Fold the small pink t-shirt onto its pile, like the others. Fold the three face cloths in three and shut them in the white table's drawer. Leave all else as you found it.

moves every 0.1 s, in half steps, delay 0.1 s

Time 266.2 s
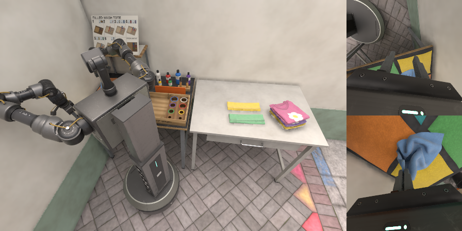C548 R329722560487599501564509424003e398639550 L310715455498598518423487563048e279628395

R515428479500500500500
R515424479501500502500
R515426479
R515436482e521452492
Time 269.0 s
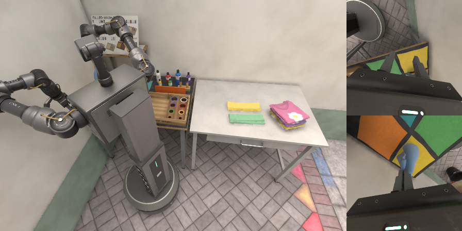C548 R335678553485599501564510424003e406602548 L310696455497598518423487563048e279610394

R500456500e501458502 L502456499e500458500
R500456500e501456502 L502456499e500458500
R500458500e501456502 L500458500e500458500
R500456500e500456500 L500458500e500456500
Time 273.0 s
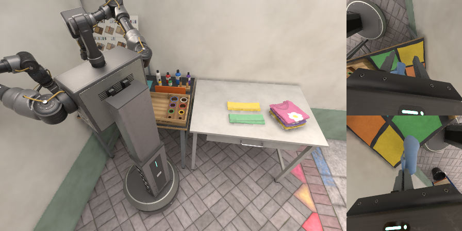C548 R349657509484599498576511435003e408575547 L310673455497598518423487563048e279587395

hold
hold
hold
hold
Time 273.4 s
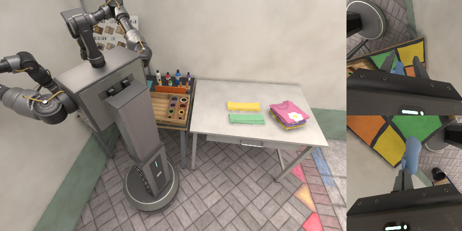C548 R349657509484599498576511435003e408575547 L310673455497598518423487563048e279587395

hold
hold
hold
hold
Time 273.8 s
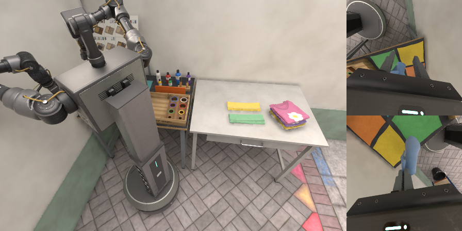C548 R349657509484599498576511435003e408575547 L310673455497598518423487563048e279587395

hold
hold
hold
hold
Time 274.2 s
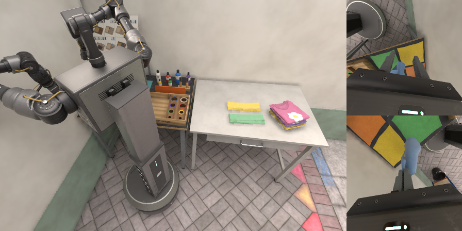C548 R349657509484599498576511435003e408575547 L310673455497598518423487563048e279587395

hold
hold
hold
hold
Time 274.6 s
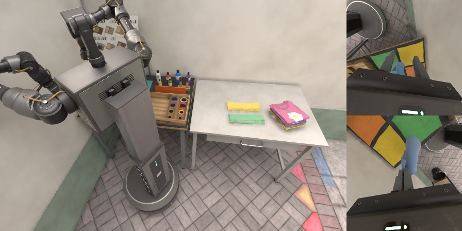C548 R349657509484599498576511435003e408575547 L310673455497598518423487563048e279587395

hold
hold
hold
hold
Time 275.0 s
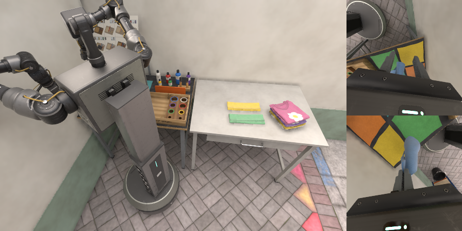C548 R349657509484599498576511435003e408575547 L310673455497598518423487563048e279587395

hold
hold
hold
hold
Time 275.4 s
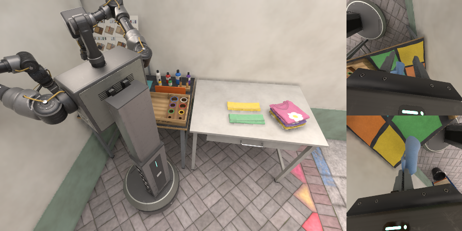C548 R349657509484599498576511435003e408575547 L310673455497598518423487563048e279587395

hold
hold
hold
hold
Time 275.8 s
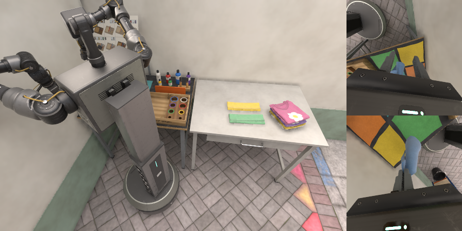C548 R349657509484599498576511435003e408575547 L310673455497598518423487563048e279587395

B498500503
B489500515
R502500499 B475499533
R504496491 L504496491 B461498550
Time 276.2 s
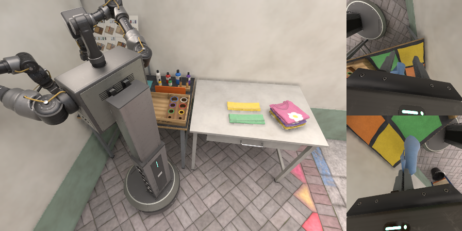C548 R348658505485599496578510439003e406575543 L311674449497598517421487560048e284587386

B453498560
L510494482 B451497562
R508494490 B455498557
B464498545
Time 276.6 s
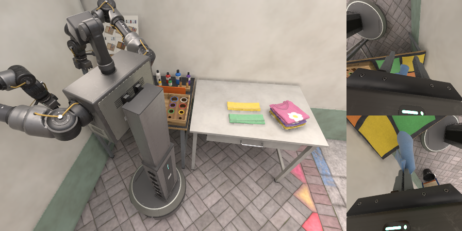C548 R351656476485599495588511454003e399575527 L325673414493598518412486545048e306587350

R494508517 B478499527
hold
R491506512 L489504513 B498500500
B499500501
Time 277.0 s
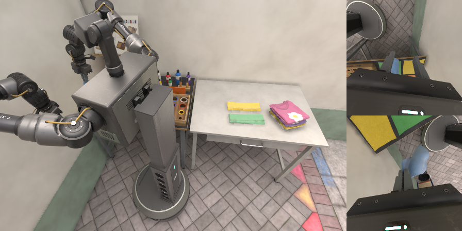C548 R352658471485599494590511457003e398575523 L328673408493598517410486540048e314587342

B498500504
B497500505
L506498494 B496500506
B495500507
